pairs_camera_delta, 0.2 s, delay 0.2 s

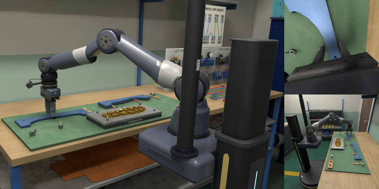R -424 85 1326, -4 97 24, -63 -21 75, 48. Base. Camera 457, 4 -97 -24

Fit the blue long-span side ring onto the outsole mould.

position x=+0 y=+7 z=+1 rotation rx=+0.0 ry=+0.0 rz=+0.1 | base forward=+0 left=+0 turn_left=+0.0
